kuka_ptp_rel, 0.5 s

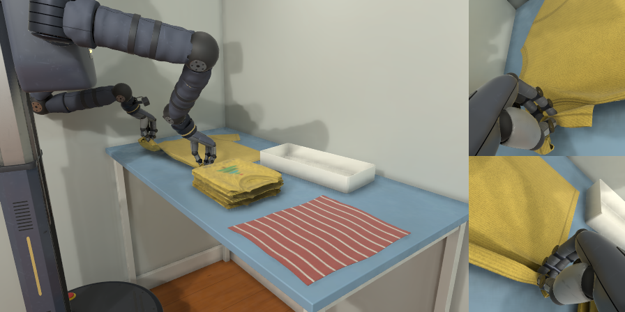R joints 78 13 -130 101 -157 59 -69, 448 -15 26, -3 -1 -100, 97 25 -3, 0, tips 16 45 122, 19 57 126, 4 55 125, -12 50 122, -28 52 109. L joints -32 22 -9 135 -16 -81 60, 299 273 65, -3 -2 -100, -79 -62 4, 0, tips 16 -46 121, 22 -59 125, 4 -55 124, -12 -52 122, -28 -54 109. Torso joints 802. Base. Camera 154 -1197 442, 31 90 -30, 94 -34 -2

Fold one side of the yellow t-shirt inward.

R: PTP_REL {A1 -0.02, A2 1.75, A3 -0.42, A4 0.69, A5 -1.51, A6 -1.17, A7 0.50}
L: PTP_REL {A1 0.58, A2 -4.59, A3 -0.27, A4 0.20, A5 -2.91, A6 -0.92, A7 -3.51}
L: GRIP(0.1)
SET_torso({t1 1.0})
SET_base({forward -0.2, left 0.0, turn_left 0.00})
